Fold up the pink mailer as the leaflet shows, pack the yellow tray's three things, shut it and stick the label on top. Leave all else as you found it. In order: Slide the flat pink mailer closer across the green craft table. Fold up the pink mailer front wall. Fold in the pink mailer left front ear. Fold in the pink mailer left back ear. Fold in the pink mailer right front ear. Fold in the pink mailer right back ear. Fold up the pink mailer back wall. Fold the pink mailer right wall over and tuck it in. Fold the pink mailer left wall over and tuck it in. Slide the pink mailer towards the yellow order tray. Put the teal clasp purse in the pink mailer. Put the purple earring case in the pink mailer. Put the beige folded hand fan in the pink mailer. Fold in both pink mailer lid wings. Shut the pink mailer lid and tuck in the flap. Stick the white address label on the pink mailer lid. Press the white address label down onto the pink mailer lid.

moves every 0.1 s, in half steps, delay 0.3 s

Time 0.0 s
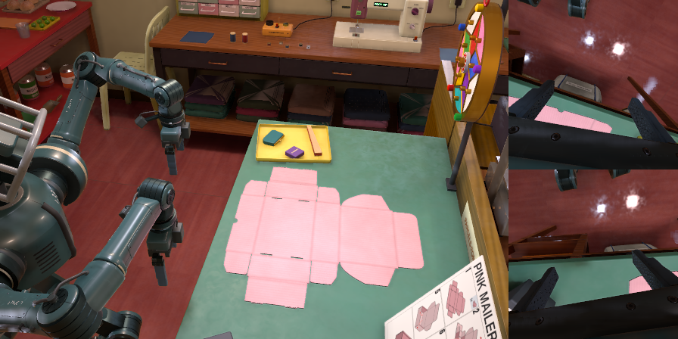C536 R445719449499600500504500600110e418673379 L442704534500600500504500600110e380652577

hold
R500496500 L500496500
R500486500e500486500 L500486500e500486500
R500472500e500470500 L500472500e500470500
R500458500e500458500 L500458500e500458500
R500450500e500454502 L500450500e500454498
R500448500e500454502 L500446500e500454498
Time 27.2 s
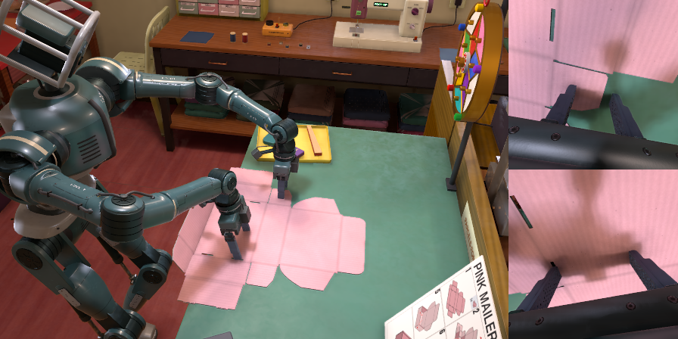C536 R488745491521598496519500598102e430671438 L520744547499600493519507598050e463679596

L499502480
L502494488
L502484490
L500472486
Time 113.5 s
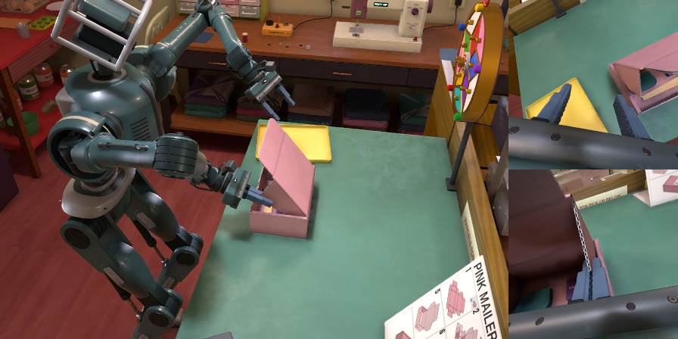C536 R509719504591536479476504403002e456648460 L523689579563573472432533434068e461640664

L496470436524528509500
L492484426526528511500
L490490422526526511500
L488494422524526509500
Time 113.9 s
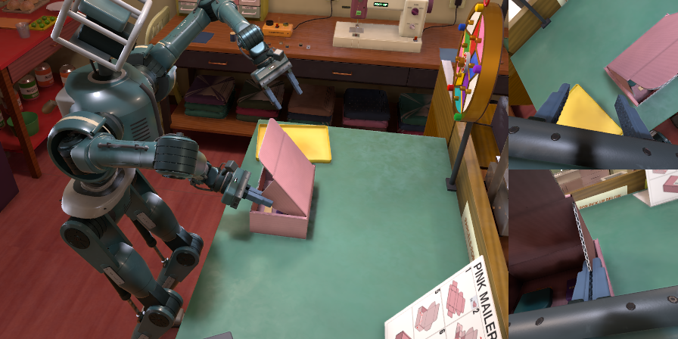C536 R509719504591536479476504403002e456648460 L525676571551582474418538457068e465631653

L488496422524528509500e523480405
L492506422524528509500e521488401
L496518424524526509500e523500401
L504536434524526509500e523516407
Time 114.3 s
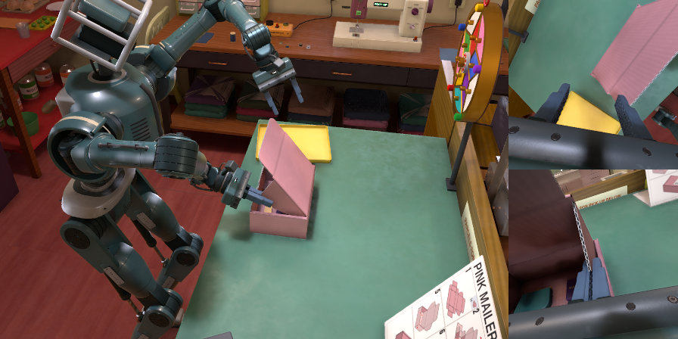C536 R509719504591536479476504403002e456648460 L522673555540590482409537482068e473625634

L506548446522526511500
L487556472515516520500
L464558497509506528500
L464566507505500530500
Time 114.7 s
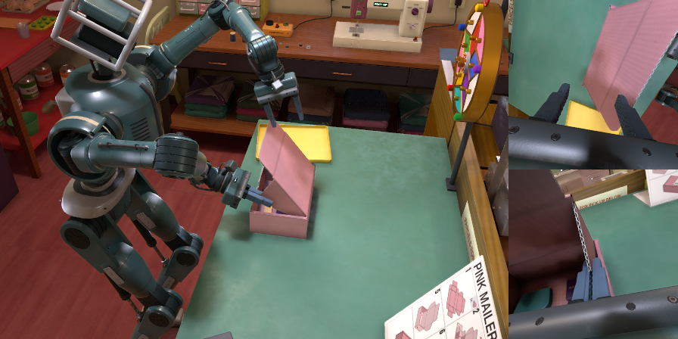C536 R509719504591536479476504403002e456648460 L522678537529596493405529511068e479627609

L478578505505500532500
L496578500507498536500
L512568498507498536500
L516552498505500530500
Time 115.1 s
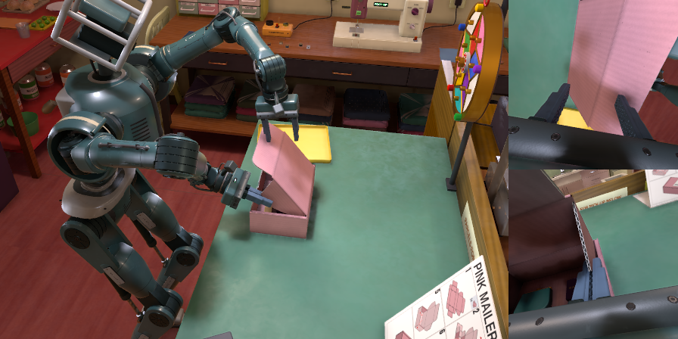C536 R509720505591535479476504403002e457649461 L516691536509600498402509517068e483635605

L514536500505500524500e505534460
L514528500505498520500
L516524500505498518500
L512518500502498510500
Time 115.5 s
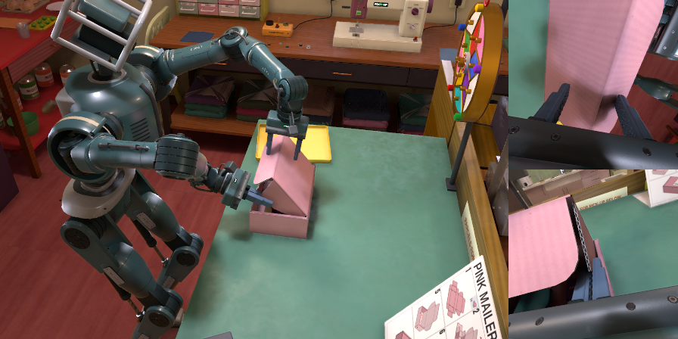C536 R509720504591535479476504403002e457648461 L518702535483599503403483518068e486646596

hold
L504506502
hold
R500500500498502500515
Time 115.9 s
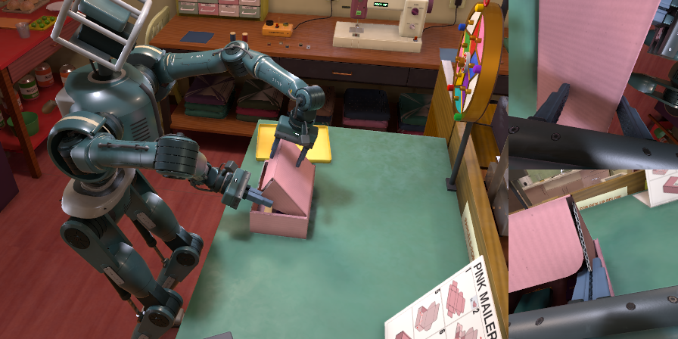C536 R509719504591536479476504403002e456648460 L519705535471596505406471517068e486651589

hold
hold
L506504504500500498500
hold
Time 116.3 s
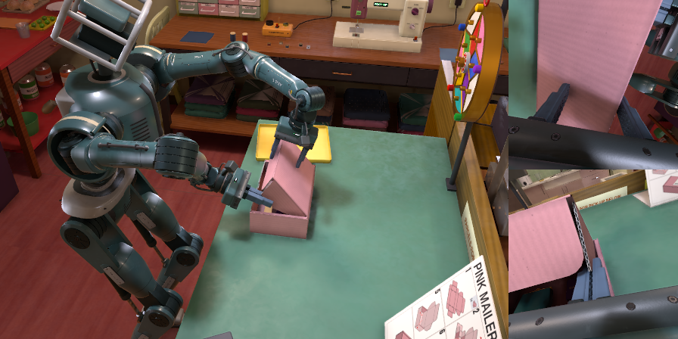C536 R509719504591535479476504403008e457648461 L519706535472596505406471517068e487651589

hold
R494500500500498504500
R466494501498492514500
R440488496499486524500
